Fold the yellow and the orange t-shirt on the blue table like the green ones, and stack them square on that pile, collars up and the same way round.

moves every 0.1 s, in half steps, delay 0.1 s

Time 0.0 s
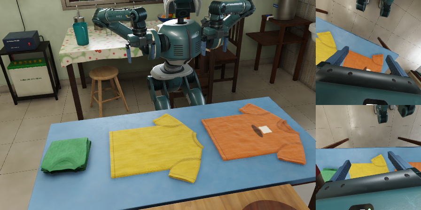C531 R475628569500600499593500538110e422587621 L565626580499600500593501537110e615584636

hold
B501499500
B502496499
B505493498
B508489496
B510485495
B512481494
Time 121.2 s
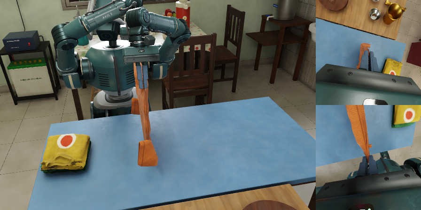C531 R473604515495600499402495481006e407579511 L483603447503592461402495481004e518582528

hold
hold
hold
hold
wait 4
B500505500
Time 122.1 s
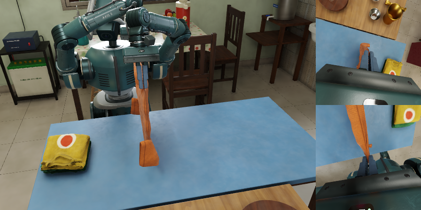C531 R473604515495600499402495481006e407579511 L483603447503592461402495481004e518582528

B500513500
B499522500
L504500502499500502500 B499528500
B499531500
L500500500 B499531500
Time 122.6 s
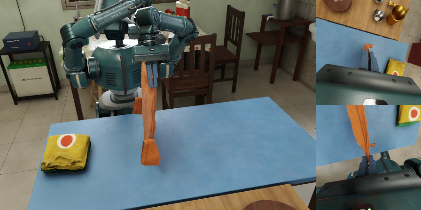C531 R482604517495600499402495481006e415579513 L493603450503592461402495481004e526582530

B499529500
B499525500
B500518500
B500510500
hold
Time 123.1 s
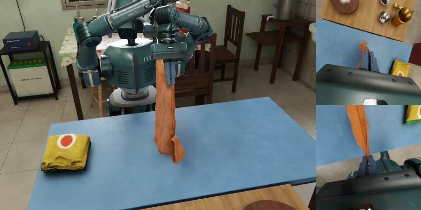C531 R496604520495600499402495481006e429579516 L506603452502592460402494481004e540582533

hold
hold
hold
hold
hold
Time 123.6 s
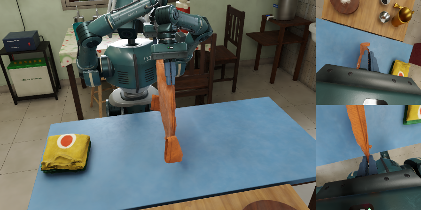C531 R495604520495600499402495481006e430579516 L506604452503592461402495481004e540582533

hold
R508506501 L508506501502500501500
R518514503499500502500e515496511 L518514503503500503500
R526522504498500504500e522492520 L526522504505500504500
R530524506500500504500e526498515 L530526506504500506500
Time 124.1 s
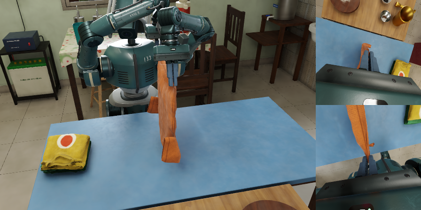C531 R498606520494600499402494481006e431578517 L508605453501592462402493481004e543583534

R531530504500500504500e531508509 L530532506504502506500
R531538504498500504500 L533538505506502507500
R531544504498500506500 L532542502507500505500
R529544503 L529544503507500505500
R527546503498500504500 L527548503507500505500
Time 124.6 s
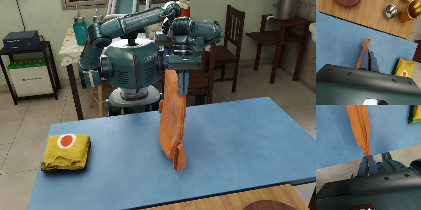C531 R506615522489599498402489481006e439580519 L516615454496594466402489481004e553587535

R523544503498500504500 L525546502504500506500
R521542502498500504500e522512500 L521542502505500504500
R514534502e514508502 L517534501503500503500
R508520501e507506499 L508522501
Re503502499
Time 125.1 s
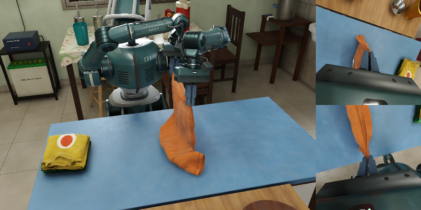C531 R512626523487599497403486481006e445585519 L522626455492595470403486481004e560592535

hold
hold
hold
hold
hold
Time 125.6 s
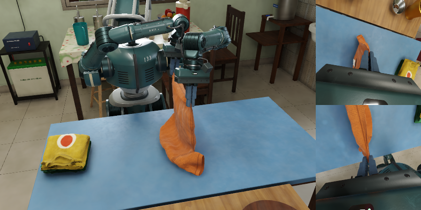C531 R512626522487599497403486481006e445585519 L522626455492595470403486481004e561593536

hold
hold
hold
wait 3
B500501500
B500506500
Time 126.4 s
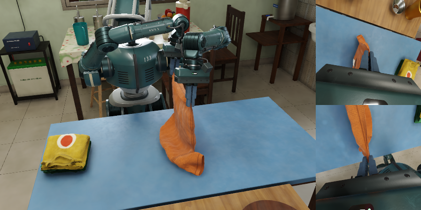C531 R512626522487599497403486481006e445585519 L522626455492595470403486481004e561593536

B500513500
L503500499 B501520500
R502502501501500503500 B501526501
B501530501
R502500501 B501533501
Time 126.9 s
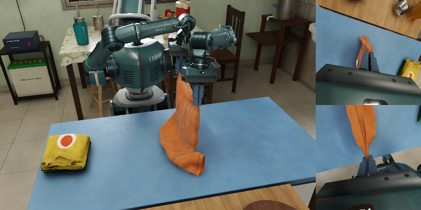C531 R519626524486599497403486481006e453585520 L530626456493595470403486481004e569593537

B501534500
B501534500
B501531500
B501528501
B501524501
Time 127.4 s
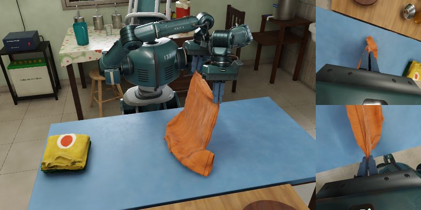C531 R536626527486599498403486481006e472585523 L546626459493595470403486480004e586593540

B501518500
B500511500
hold
hold
hold
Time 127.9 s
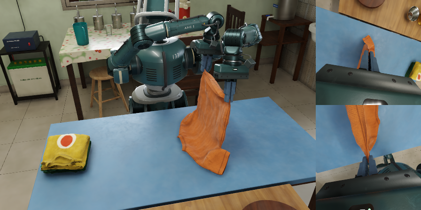C531 R546626528486599497403485481006e480585525 L557626460492595470403486480004e595593541

L500500500
hold
hold
hold
hold
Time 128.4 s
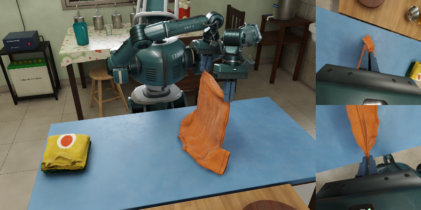C531 R546626528486599497403486481006e480585525 L556626460493595470403486480004e595593541

hold
hold
hold
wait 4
R498500499 L498500499
R496500498 L496500498 B500501500
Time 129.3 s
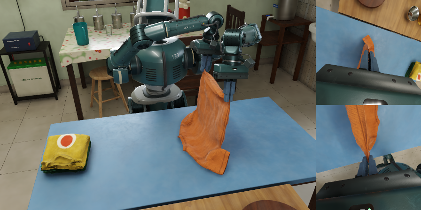C531 R546626528486599497403486481006e480585525 L556626460493595470403486480004e595593541

R494500500 L492500499 B500503500
R490500498 L490500498 B500505500
R487500499 L488500497 B500507500
R484500498 L484500498 B500508500
R482500497 L482500497 B500510500
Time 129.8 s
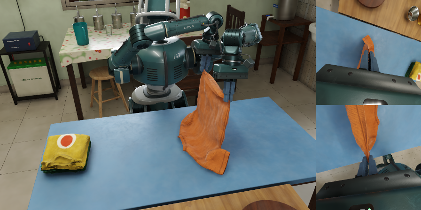C531 R545626528486599497403486481006e479585524 L556626460493595470403486480004e595593541

R478500495 L480500496 B500511500
R478500495 L478500495 B500512499
R476500496 L474500496 B500513499
R472500495 L472500495 B500514500
R472500495e471492492 L472500495 B500515500
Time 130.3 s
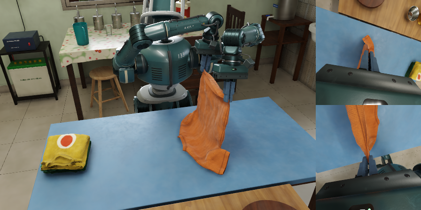C531 R545626528486599497403486481006e480584522 L556626460493595470403486480004e597592540

R470498494e470490494 L470500494 B500515500
R469498496e469494491 L470500494 B500516500
R467500495e470498490 L468500493 B500516500
R468500493e467498491 L468500493 B500517499
R468500493 L467500495 B500517499
